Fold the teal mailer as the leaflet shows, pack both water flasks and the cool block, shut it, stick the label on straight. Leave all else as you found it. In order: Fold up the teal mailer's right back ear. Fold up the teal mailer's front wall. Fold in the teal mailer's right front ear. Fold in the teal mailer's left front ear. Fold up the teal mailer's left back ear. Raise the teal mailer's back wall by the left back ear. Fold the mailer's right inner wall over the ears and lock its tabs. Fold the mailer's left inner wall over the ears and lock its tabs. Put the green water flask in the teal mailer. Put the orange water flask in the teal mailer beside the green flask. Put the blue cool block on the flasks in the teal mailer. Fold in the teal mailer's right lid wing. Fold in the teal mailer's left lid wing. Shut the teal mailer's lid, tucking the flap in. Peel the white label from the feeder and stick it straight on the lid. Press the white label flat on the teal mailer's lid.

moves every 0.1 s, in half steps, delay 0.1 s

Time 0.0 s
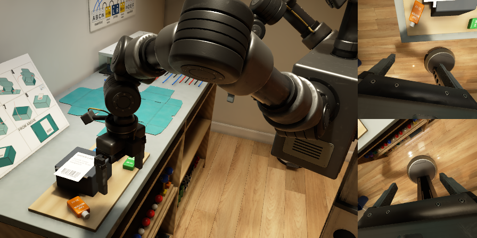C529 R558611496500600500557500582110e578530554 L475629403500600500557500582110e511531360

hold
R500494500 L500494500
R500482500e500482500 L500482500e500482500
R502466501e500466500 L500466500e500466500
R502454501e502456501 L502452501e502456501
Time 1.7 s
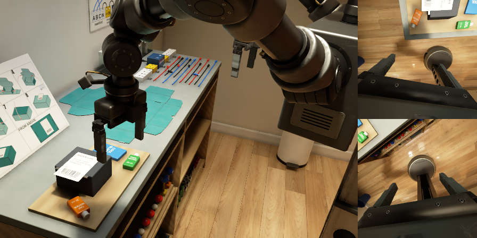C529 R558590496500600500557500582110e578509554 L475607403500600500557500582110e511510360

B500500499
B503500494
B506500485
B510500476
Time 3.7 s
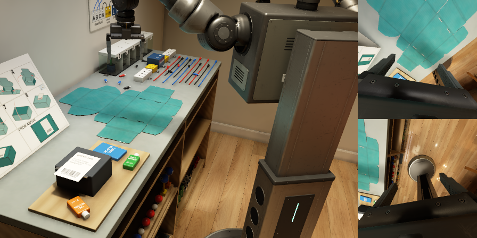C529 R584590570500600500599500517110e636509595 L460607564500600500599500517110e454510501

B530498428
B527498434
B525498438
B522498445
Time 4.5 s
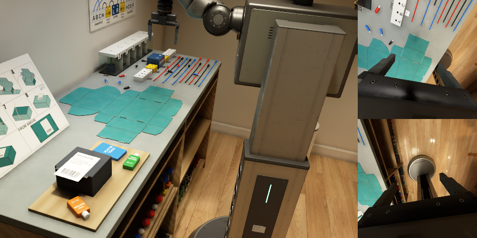C529 R612590591500600500598500482110e672509597 L493607628500600500598500482110e468510576

B507499482
R497498496 L498500495 B503499491
B500499499
B500499506
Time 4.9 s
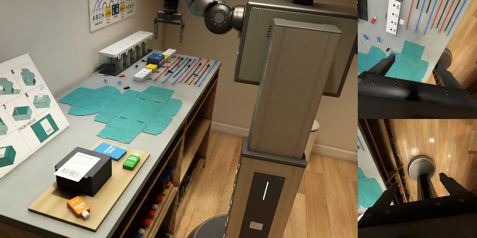C529 R616590593500600500597500478110e677509597 L498607635500600500598500478110e472510585

B501499513
B501499522
L499500502 B501499530
R497500501 L496500498 B501499537
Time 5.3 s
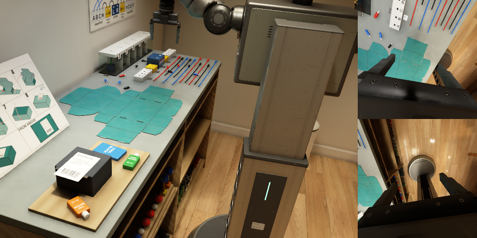C529 R612590594500600500598500483110e674509600 L493607630500600500598500483110e469510580

B502499543
B502499549
B502499555
B503499560
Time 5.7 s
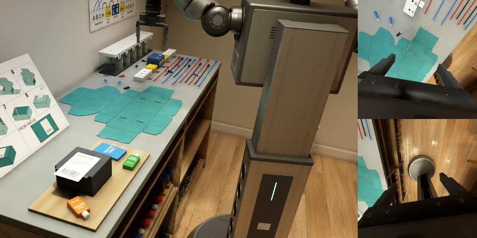C529 R601589595500600500600500496110e662509609 L478607614500600500600500496110e462510563

L501498498 B503499566
B503499570
B504499574
R499500497 L499500497 B504499578
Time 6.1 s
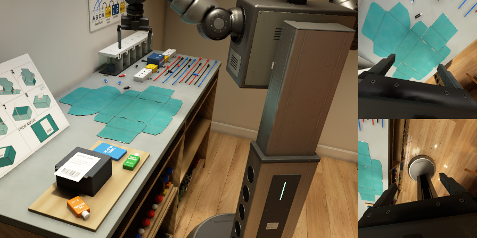C529 R585590595500600500599500516110e643509619 L461607589500600500599500516110e455510537

B504499581
B504499584
B505499585
B505499586
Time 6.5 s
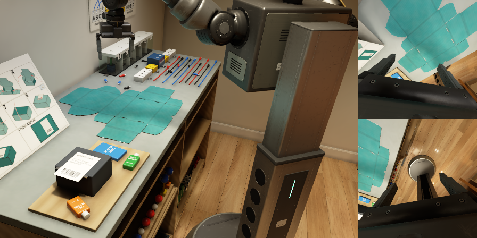C529 R567590590500600500592500539110e617509627 L447607554500600500592500539110e454510503

B504499587
B504499589
B505499585
B505499584
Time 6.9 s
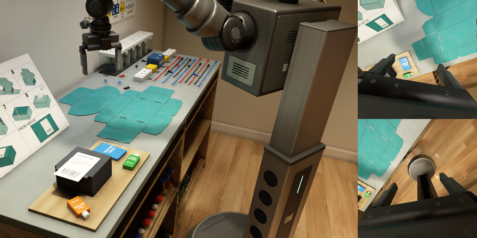C529 R549590580500600500579500561110e589509629 L442607515500600500579500561110e462510467

B505499584
B504499580
B504499576
B504499572
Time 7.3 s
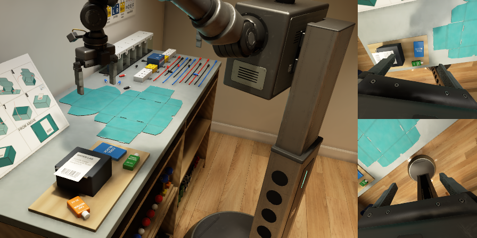C529 R535590567500600500562500578110e562509624 L447607479500600500562500578110e478510437

B505498567
B504498563
B504498556
B504498550
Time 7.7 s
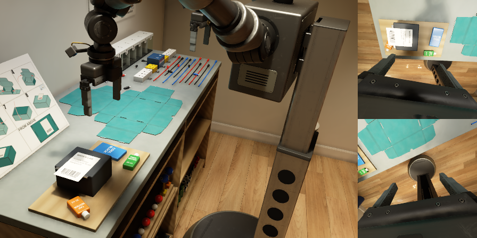C529 R527590554500600500546500589110e541509615 L457607450500600500546500589110e496510414

L501498503 B504498544
R501500503 B503498538
B502498530
B502498523
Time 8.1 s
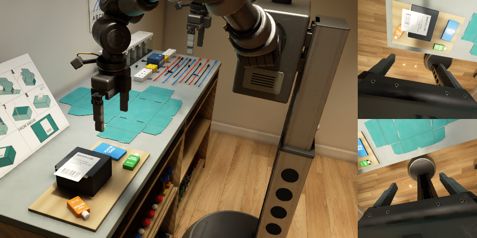C529 R522590545500600500535500594110e528509607 L466607434500600500535500594110e511510402

L501500503 B501498515
R501500503 L498500504 B501498508
hold
hold
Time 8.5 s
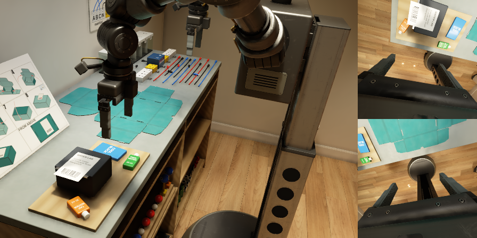C529 R521590542500600500531500595110e523509603 L469607429500600500531500595110e516510398

hold
hold
hold
B500500500
hold
